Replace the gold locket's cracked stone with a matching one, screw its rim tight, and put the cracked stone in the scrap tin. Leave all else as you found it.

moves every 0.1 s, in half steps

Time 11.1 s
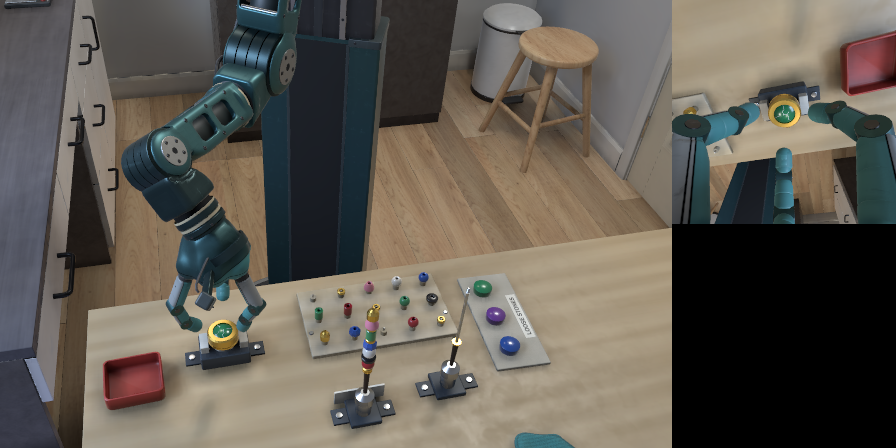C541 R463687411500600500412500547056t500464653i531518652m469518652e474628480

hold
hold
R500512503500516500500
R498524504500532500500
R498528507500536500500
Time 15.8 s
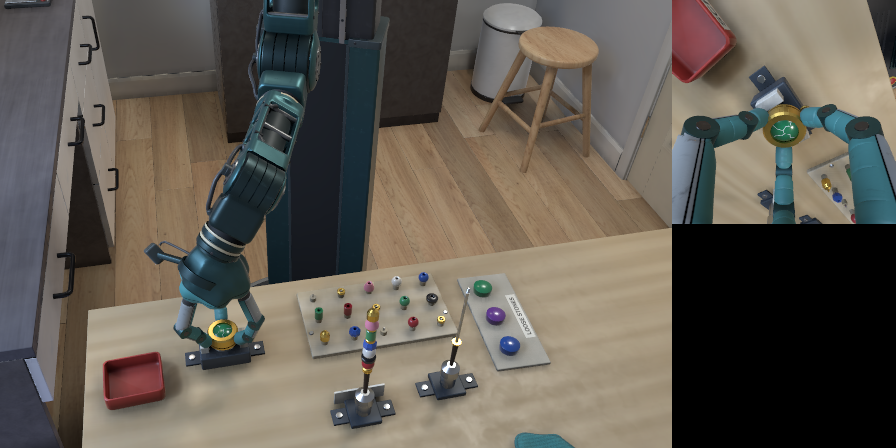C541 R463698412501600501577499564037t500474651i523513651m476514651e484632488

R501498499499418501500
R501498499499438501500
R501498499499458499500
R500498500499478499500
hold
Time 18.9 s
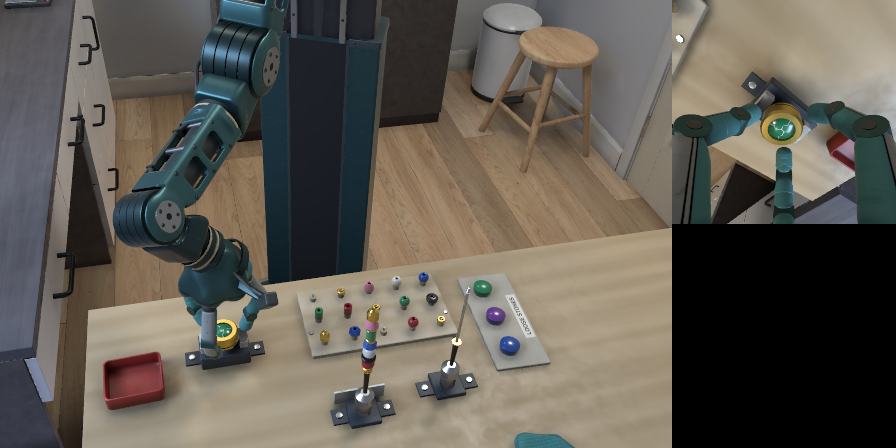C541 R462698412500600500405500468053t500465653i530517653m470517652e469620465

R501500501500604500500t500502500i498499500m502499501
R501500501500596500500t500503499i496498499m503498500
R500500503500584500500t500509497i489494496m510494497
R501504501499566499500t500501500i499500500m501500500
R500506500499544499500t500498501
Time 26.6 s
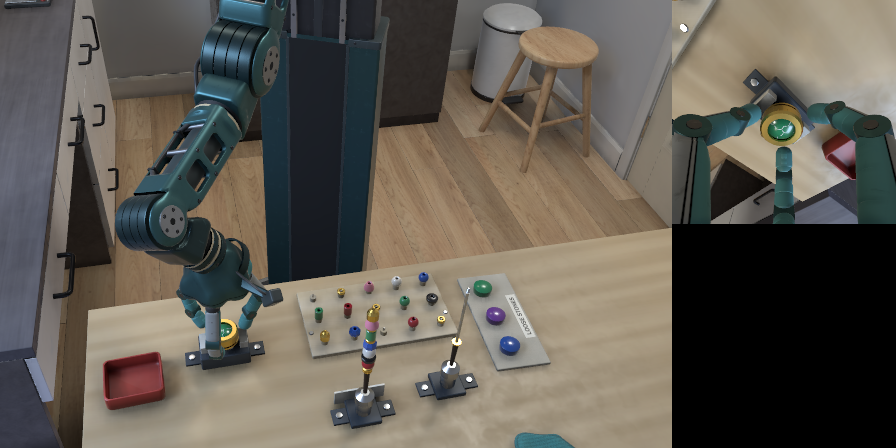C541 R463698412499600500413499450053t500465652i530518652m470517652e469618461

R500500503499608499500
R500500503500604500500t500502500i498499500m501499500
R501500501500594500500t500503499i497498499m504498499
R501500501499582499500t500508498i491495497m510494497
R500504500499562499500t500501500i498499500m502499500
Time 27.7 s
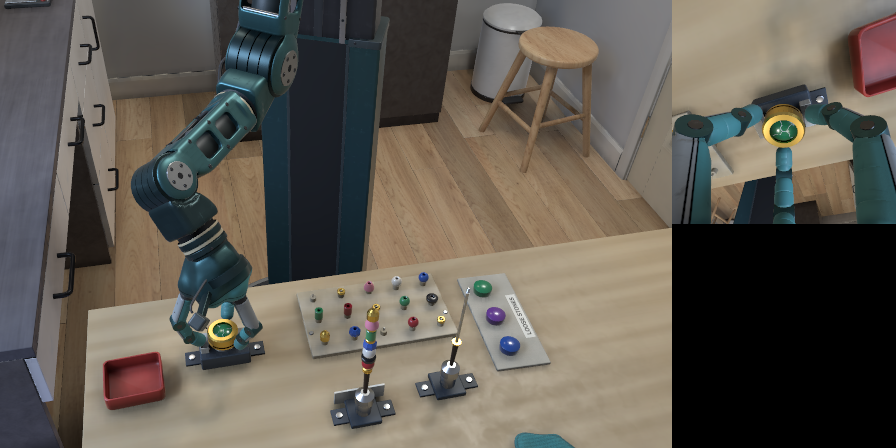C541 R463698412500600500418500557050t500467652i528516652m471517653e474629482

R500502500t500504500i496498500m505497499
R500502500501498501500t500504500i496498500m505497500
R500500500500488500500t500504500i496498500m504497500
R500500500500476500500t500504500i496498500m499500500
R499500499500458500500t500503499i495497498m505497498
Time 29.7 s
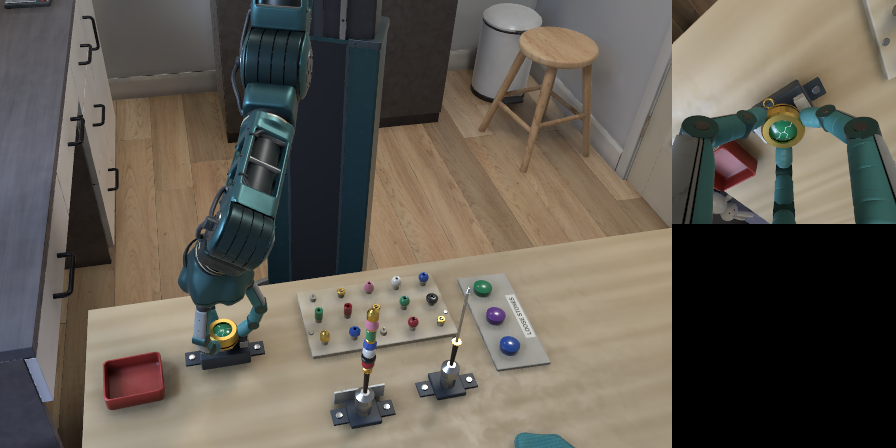C541 R463698412501600500565500424038t500472652i523513652m476514652e482620462

R499498499499392501500
R497498497499392501500
R499498499499392501500
R499500499500392500500
R499500499499392499500
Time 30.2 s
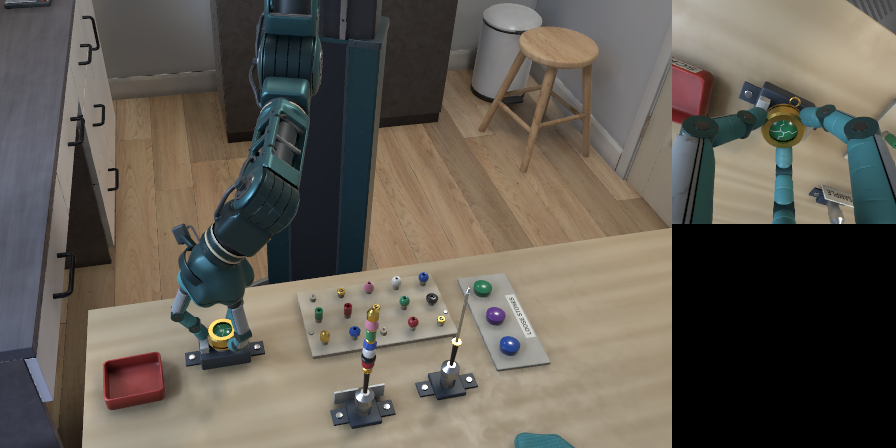C541 R463698412500600501599500516038t500472652i523513652m476514652e484630481

R499498499499394499500
R500498497497402500500
R500498497497416500500
R500498497497438500500
R500498497499458501500
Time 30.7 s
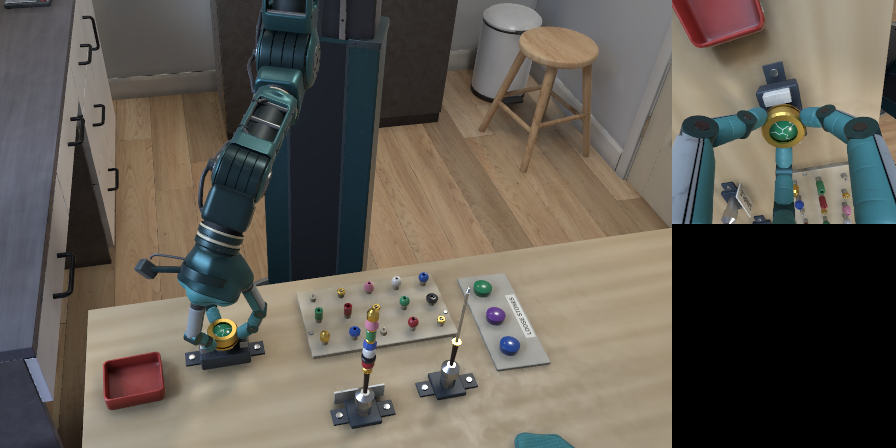C541 R463698412500600500546500589038t500473652i523513652m476514652e483633492

R500498497500478500500
Ri484490492m517489492
Rm516489492
Rm516489492
R500500500500500500500m517489492
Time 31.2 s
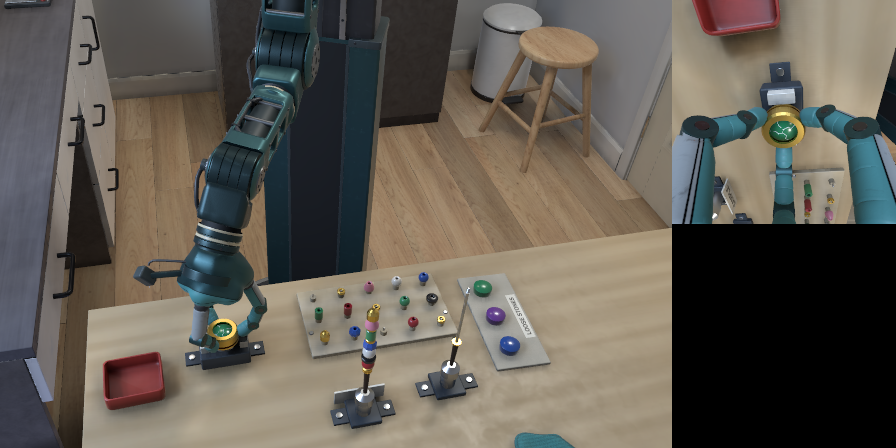C541 R463698412500600500536500593038t500473652i523513652m476514652e483633493

Rm517489492
Rm517489492
Rm516489492
Rt500510496i487492494m513491494
R500498497t500504499i495497498m505496498
R500498497501504499500t500499500i501500500m499500500
R500496497500514500500
R501496499500528500500t500498500i501501500m499501500
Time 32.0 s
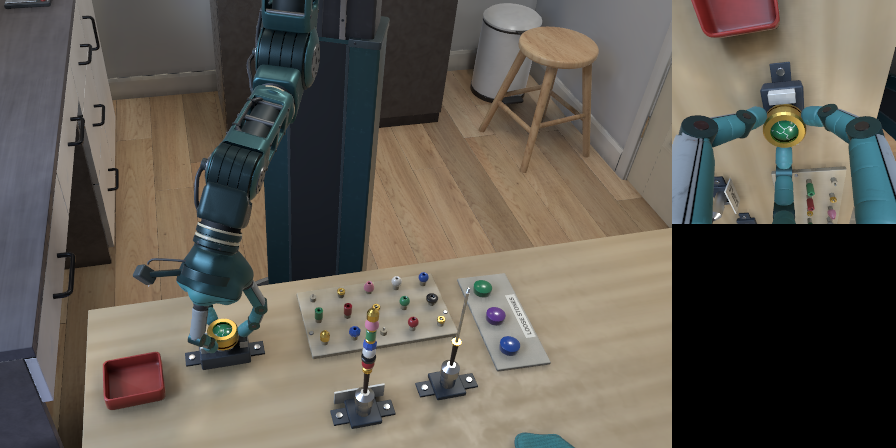C541 R462698412500600500540501592042t500472652i525514653m474515652e483633493

R501500501501548499500t500497500i501501500m499501500
R501502501501568499500t500495500i504502500m497502500
R500502500503586500500i505503499
R500502500501600501500i503502500
R501500499500606500500t500498501
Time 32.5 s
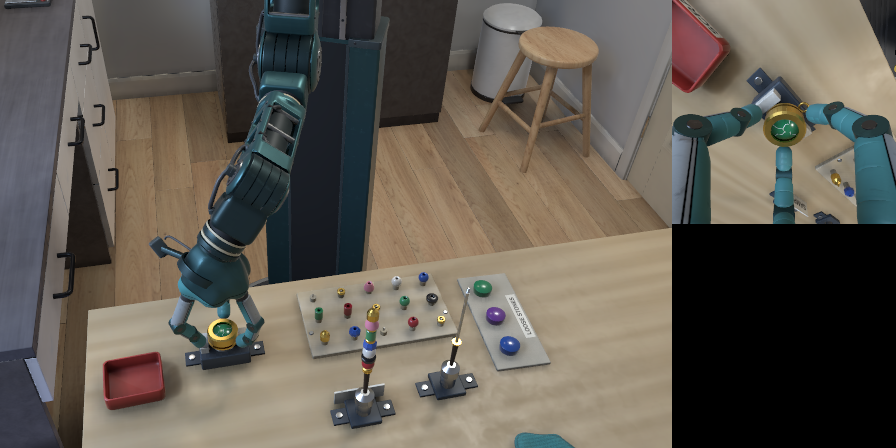C541 R463698412500600500589500545051t500466652i530517652m471517652e484631485

R501500499500606500500m499501500
R500500497500606500500
R500500500500606500500
R500500500501608499500
R499498499503606500500
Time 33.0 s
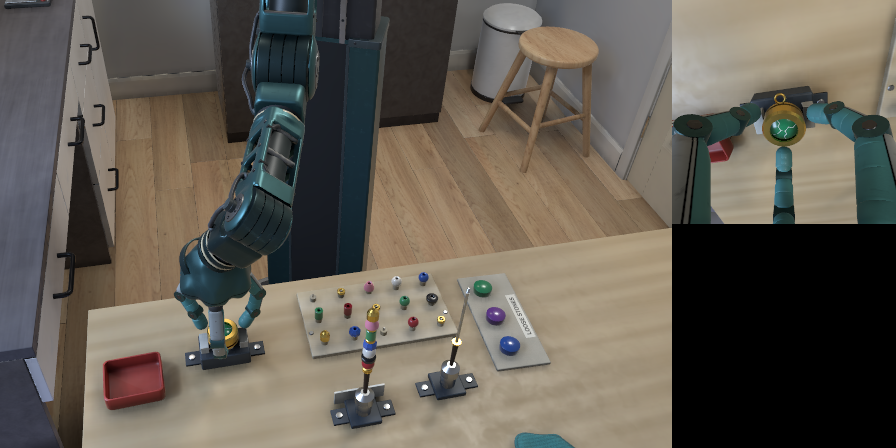C541 R463698412500600499585499448053t500465653i530517653m470517652e483623467

R499498499503606500500
R500500500500606500500
R499500501500606500500
R497498500500606500500
R497498500500606500500
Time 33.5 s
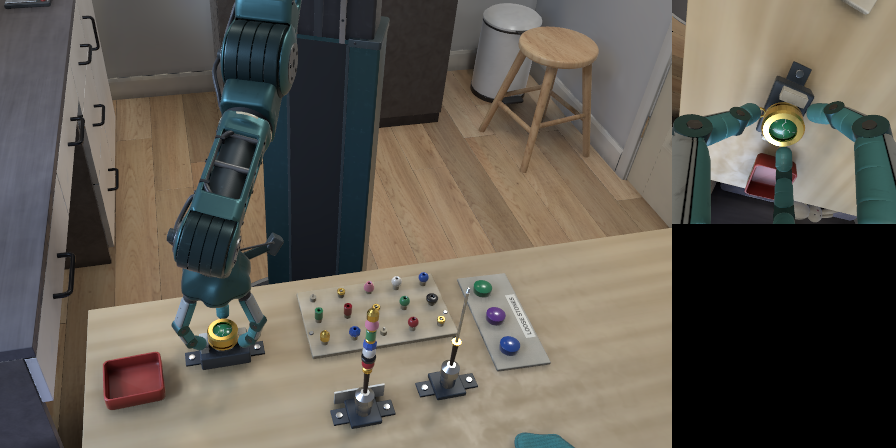C541 R463698412499600500501500400053t500465653i530517653m470517652e475613453

R499500501499606499500
R500500500499606499500
R500500500500606500500
R500500500500606500500
R500500503499606499500
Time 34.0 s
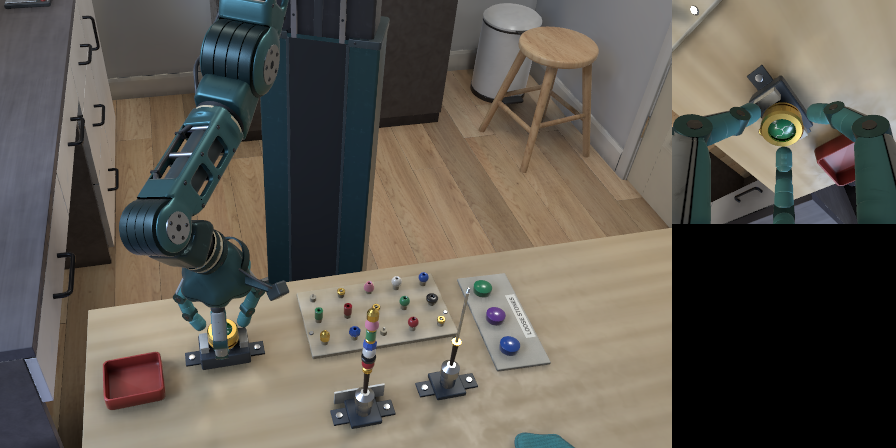C541 R463698412499600500422499438053t500465653i530517653m470517652e469617461

R500500503499606499500
R500500500499604499500t500502500i498499500m502499500
R500500500500596500500t500504499i495497499m504497499
R501500501500586500500t500502500i499499500m501499500
R501502501499566499500
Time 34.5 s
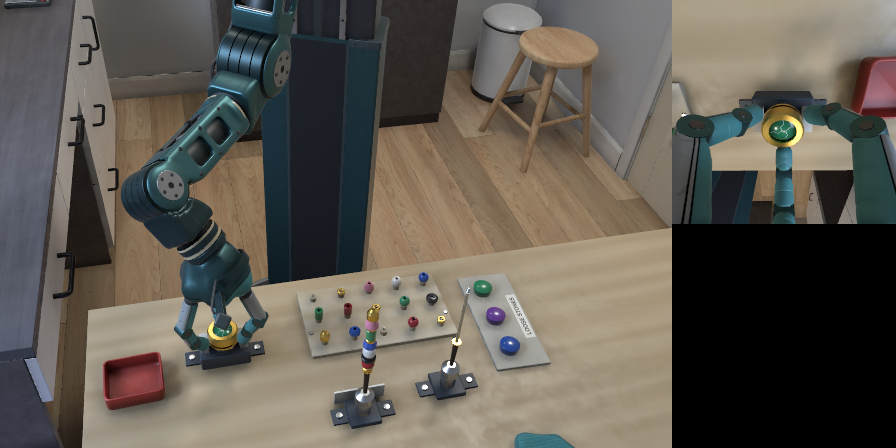C541 R463698412499600500404499529047t500468652i527516652m472516652e472627477

R501504501499546499500
R499502501500524500500
hold
hold
hold
Rt500506500i496498500m504498500
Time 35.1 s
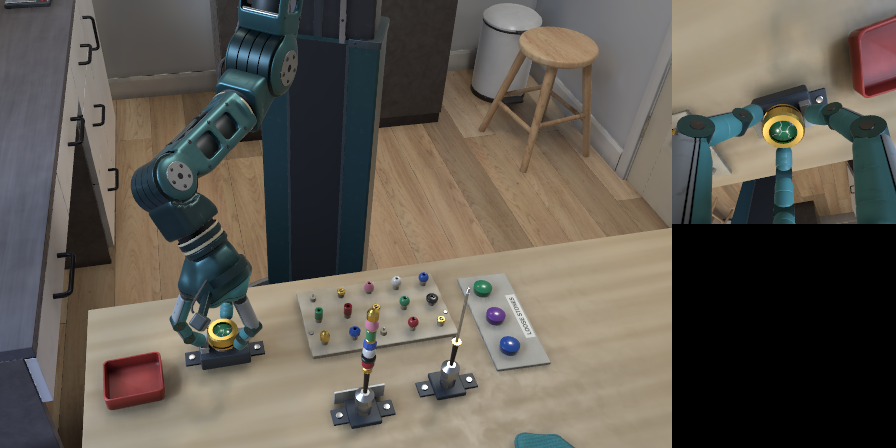C541 R463698412500600500417500556049t500467653i528516652m472516652e474629481

R500500500500498500500
R500500500500490500500t500506500i496497500m504498500
R500500500500478500500t500500499i496497500m501499500
R500500500500458500500t500505498i496498498m505497498
R500502500500438500500t500510496i489494495m512493495
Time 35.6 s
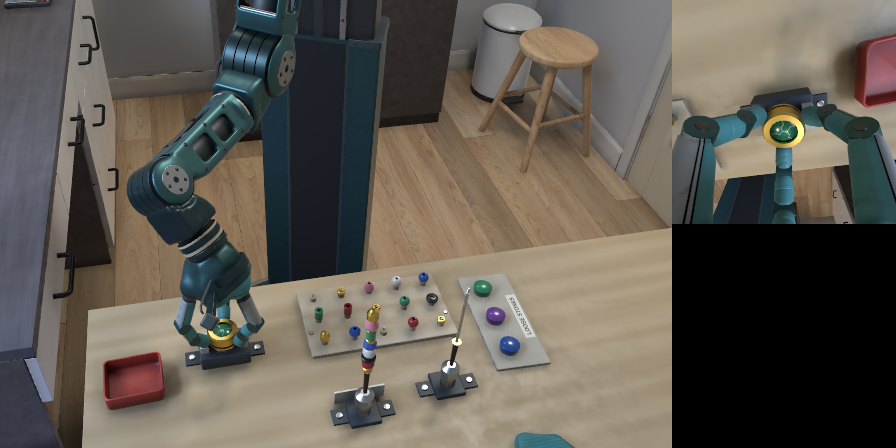C541 R463698412500600500408500540041t500472652i524514653m474515653e473628479

R499500499500418500500t500512496i488493494m514492494
R499500499501400501500t500512496i487492494m514492494
R499500499501394501500t500514495i485492493m516491493
R499498499500392500500t500515494i484491492m517490492
R497498500500392500500i484491493
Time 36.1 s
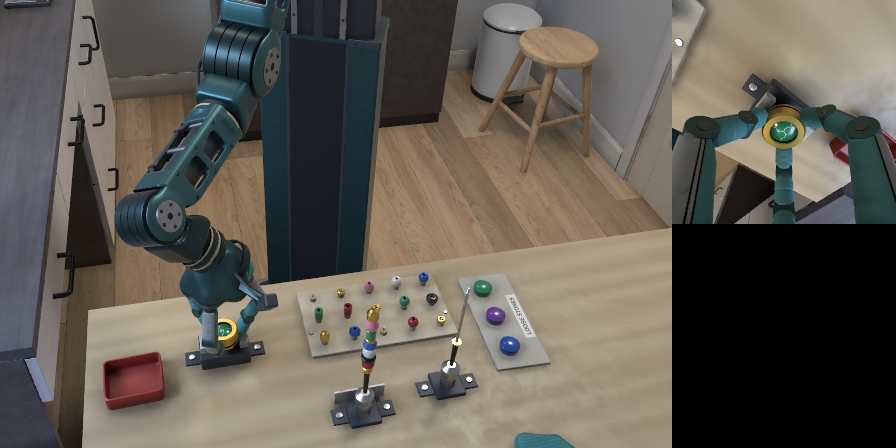C541 R463698412500600499408500461038t500473652i523513652m475514652e469618462

R499498499501392501500
R497498497501392501500
R497498497500390500500
R497498497499392501500
R497498497499392501500
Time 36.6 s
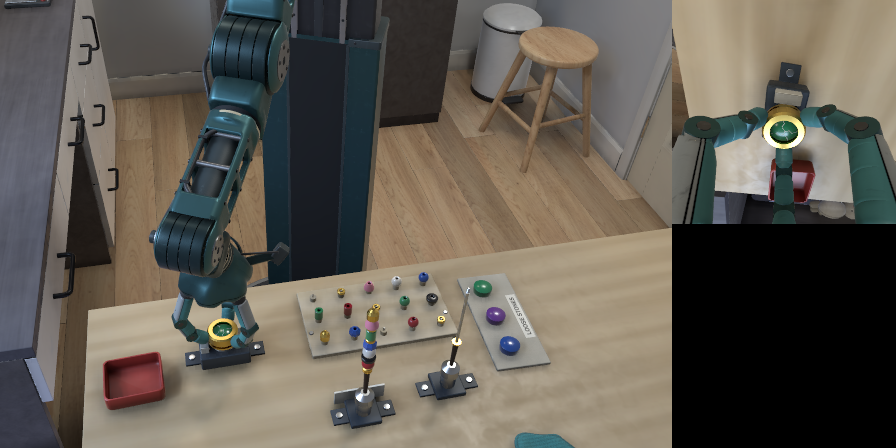C541 R463698412501600500496500400038t500473652i523513652m476514652e474612453

R497498497500392503500
R499500496497390503500
R500500497499390501500
R500498497499392501500
R500500497499392501500
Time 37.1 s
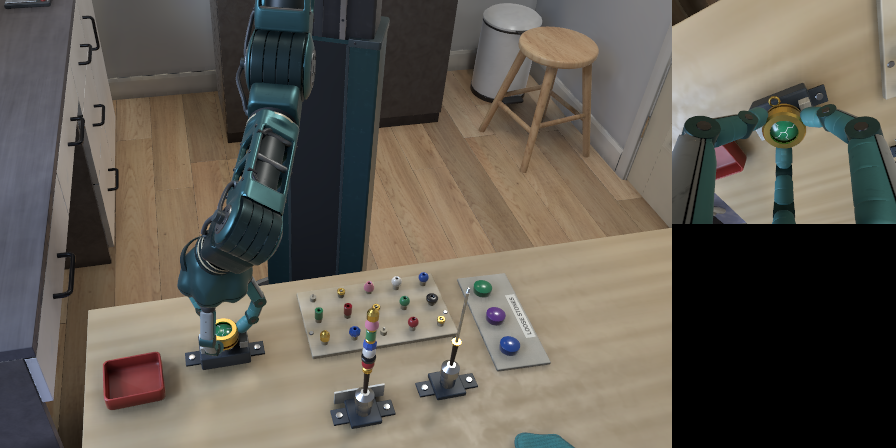C541 R463698412501600501584500446038t500473652i524514652m476514652e483622465

R500500497497392500500
R500498497497392500500
R500500497497392500500
R500500497500392500500
R501498499500394500500
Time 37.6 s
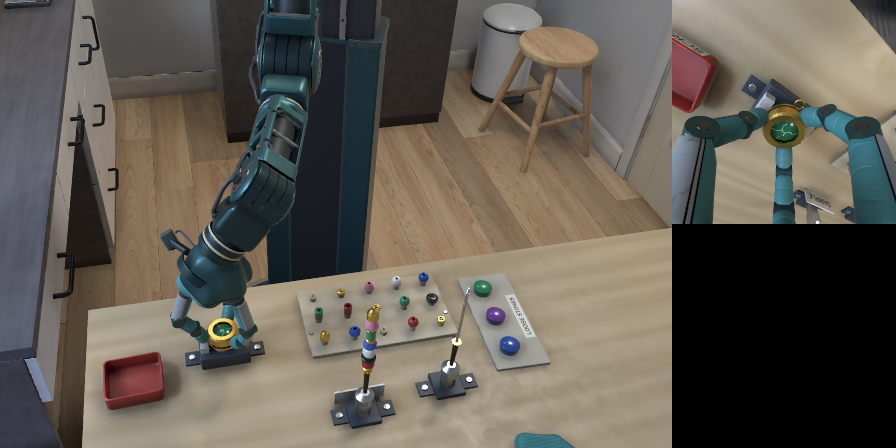C541 R463698412500600501590499544038t500474652i524514652m476514652e484631484

R501498499497402500500
R500498500497414500500
R500496500497436500500
R500494500500456500500
R500496500500476500500
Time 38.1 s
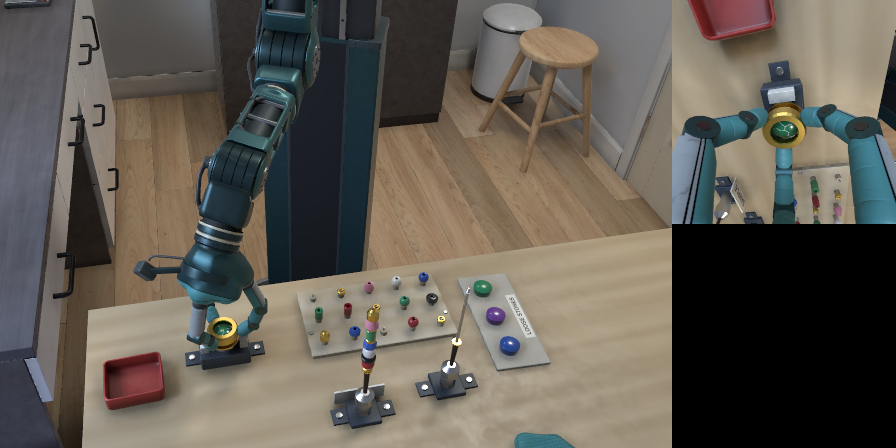C541 R463697412500600500543500590038t500474652i524514652m476514652e483633492

hold
hold
Rt500514495i483490492
hold
hold
R500490500
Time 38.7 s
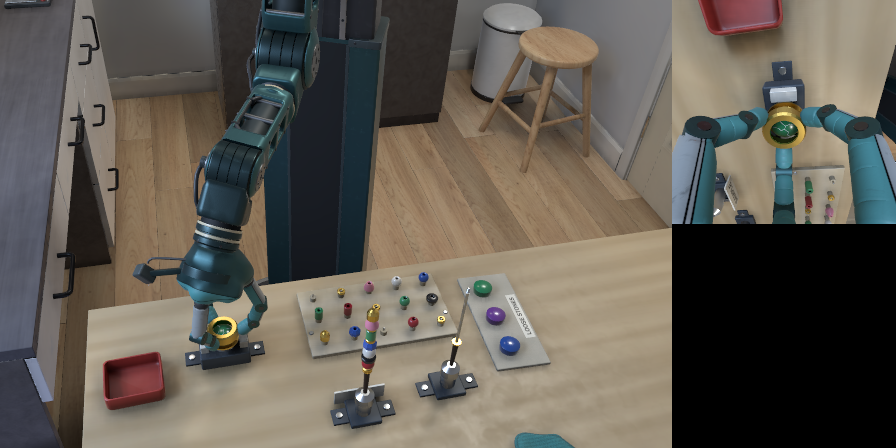C541 R463697412500600500536500593038t500474652i523514652m476514652e483633493

R501480499500502500500t500509497i488493495m512493496
R512472489500512500500
R526468475503524500500t500510496i487493494m513493495
R545478455501528501500t500512496i485492494m515491494
R560496438500530500500t500513495i484491493m517490493
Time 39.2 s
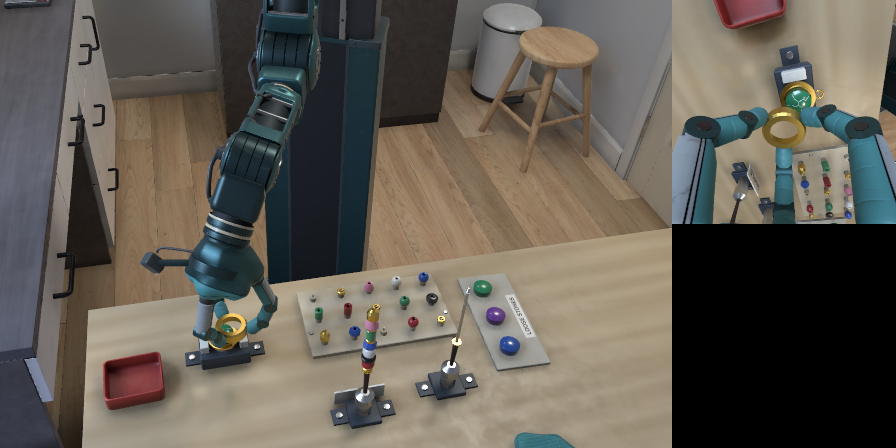C541 R468690406500600500550500587038t500473652i523513652m475514652e484632487

R563512436500530500500t500514495i483491492m518490492
R559524440500530500500
R537548463500528500500
R515568486499528499500
R503568500499530499500
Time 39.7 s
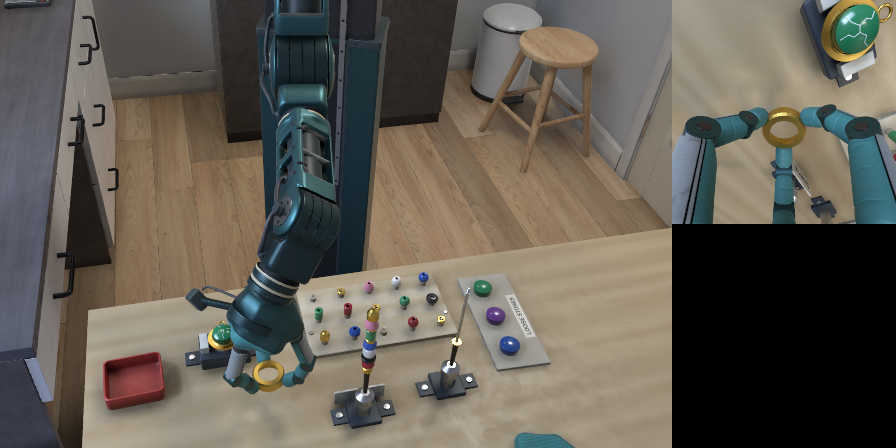C541 R480701394500600501572500570038t500474652i523513652m476514652e489625470

R500552500499528499500
R500530500500518500500
R501514501
R501506501t500512496i486492494m515491494
Rt500509497i488494495m512493495
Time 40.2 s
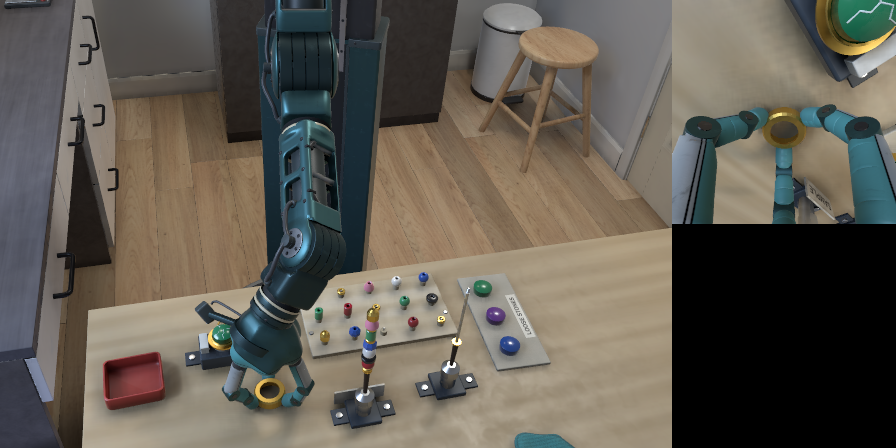C541 R480709394500600500581500559038t500474652i523513652m475514652e490621463

Rt500511496i486493494m514492494
Rt500510496i488494495m512493495
Rt500507498i491495497m509494497
Rt500502499i497498499m503498499
R499500501500498500500t500499500i501500500m499500500
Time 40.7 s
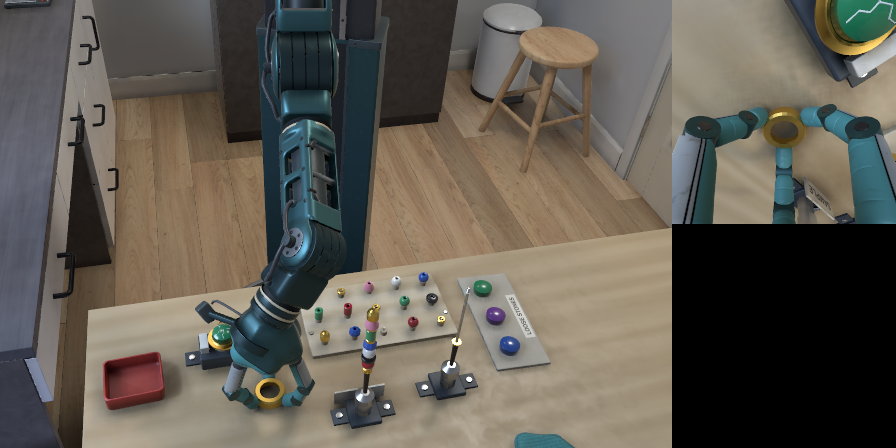C541 R481709394500600500581500559039t500473652i524514652m475514652e490621463

R499496501t500499500m499501500
R500486500t500498500i501501500m499501500
R500466500t500498500i502501500m498501500
R499450501t500499500i500500499m500500499
R485438516i499500500m501499500
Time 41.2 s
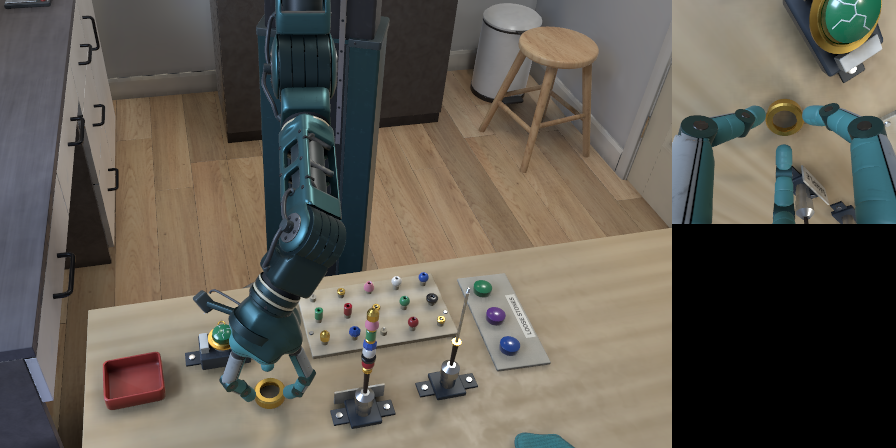C541 R480702394500600500580500560044t500470653i526515652m473516652e490623468

R469434531i500500501
R450454549i500500501
R437478561
R440494559
R453500546
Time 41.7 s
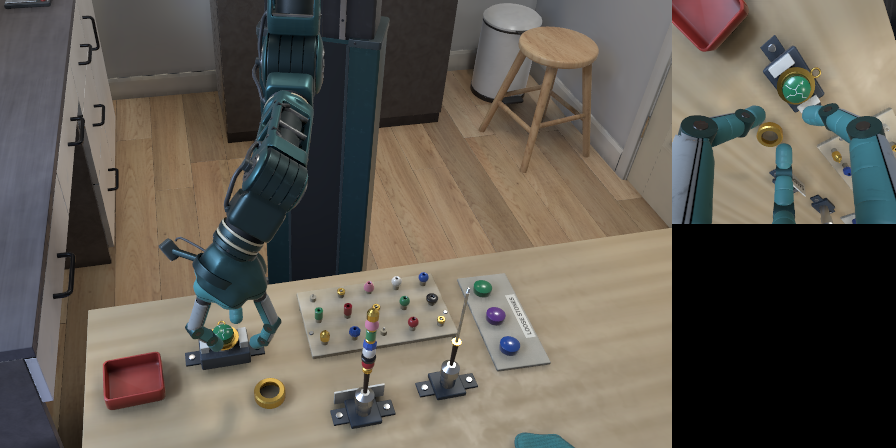C541 R467692407500600500580500560043t500470653i526515653m474515652e485631484

R469506531
R484510518i501500500
R493508507
hold
R500500500
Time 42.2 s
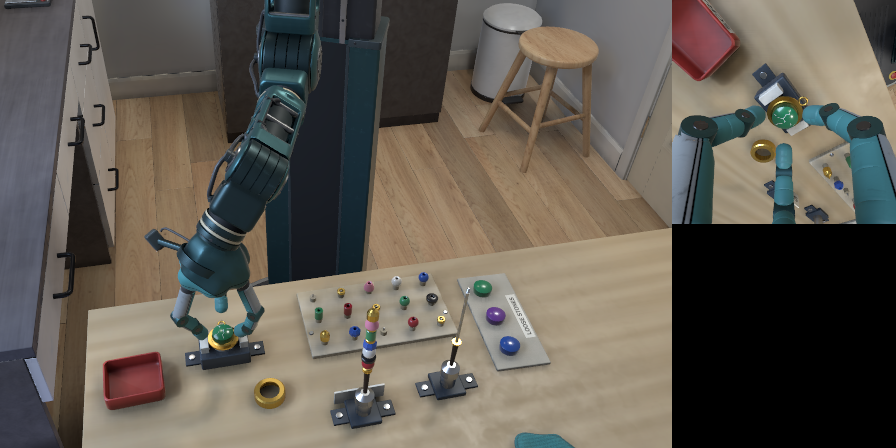C541 R463693412500600500580500560043t500470653i526515653m474515652e484632488

hold
Rt500501500i498499500
R500506500i499499500m501500500
R500512500
R500520500
R500524500
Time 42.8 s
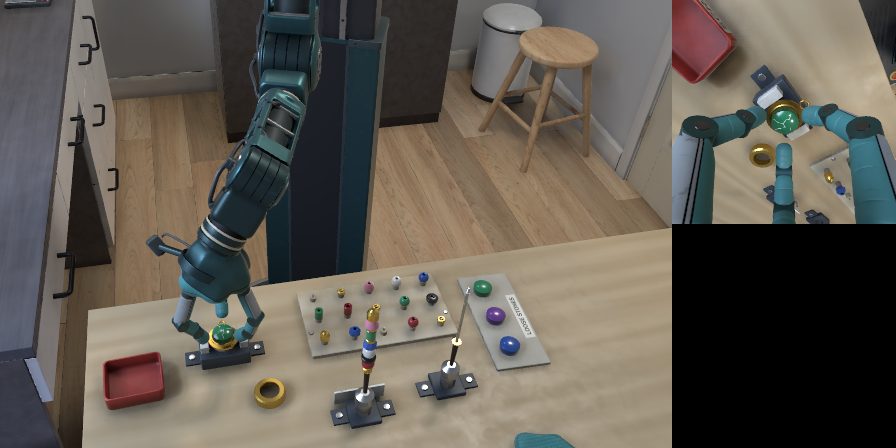C541 R463696412500600500580500560041t500471653i525515653m475515652e484632488

R500518500
R500510500t500503500i497498500m502499500
Rt500505500i495497500m507496500
Rt500505500i495497500m504498500
Rt500505500i495497500m504498500
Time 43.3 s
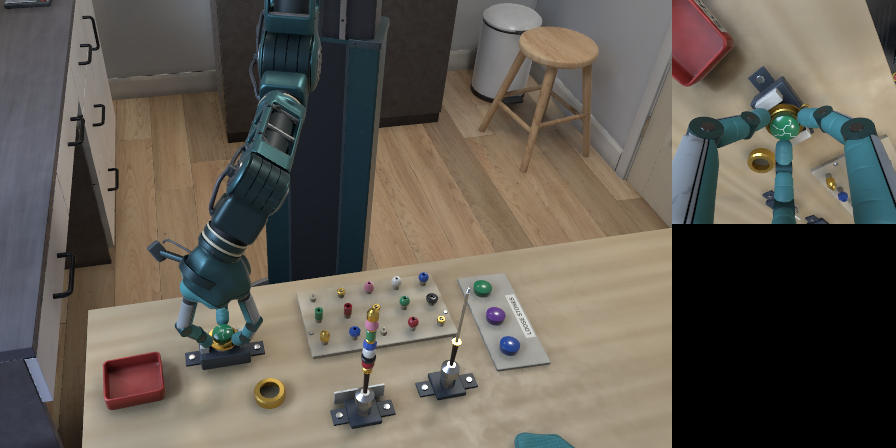C541 R463698412500600500580500560032t500475653i521512653m479512652e484632488

Rt500505500i495497500m504498500
Rt500503499i495497498m505497499
Rt500506497i492495495m508495496
Ri491495495m508495496
hold
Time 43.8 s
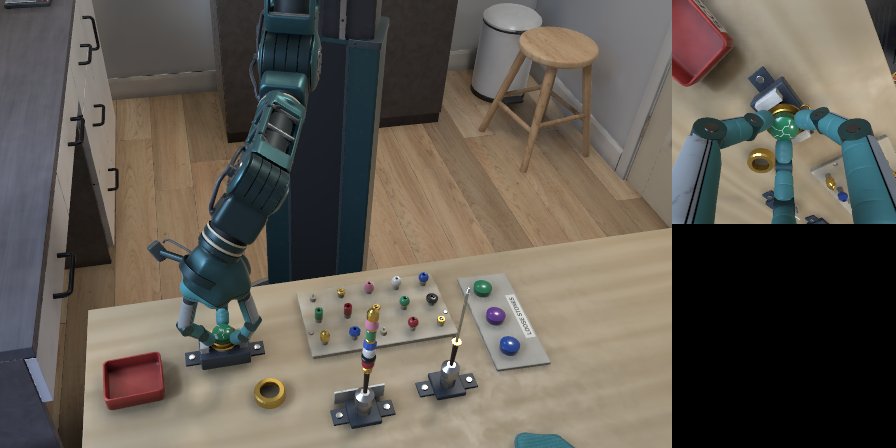C541 R463698412500600500580500560025t500479652i518510652m482510652e484632488

Ri493496497
R499492499
R496482498
R482476489
R464474479
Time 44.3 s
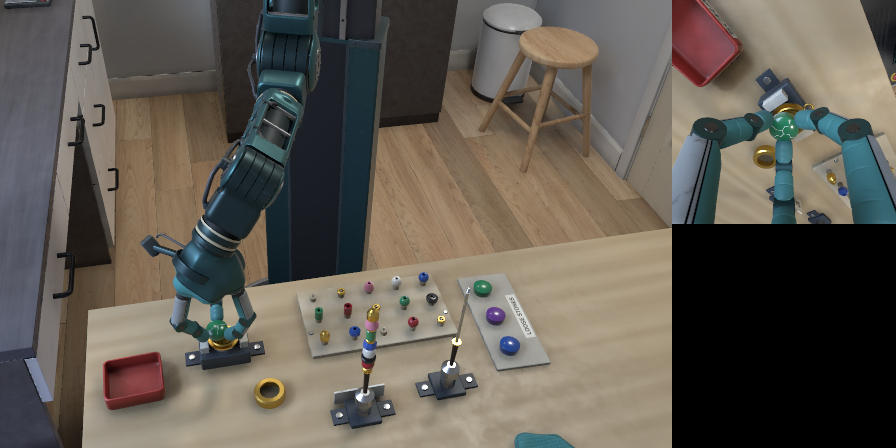C541 R460695411500600500580500560025t500479652i518510652m482510652e483631487

R440482465
R424494456
R417498452
R418500453t500507497i491494496m509494495
R432508459i490494495m511494495
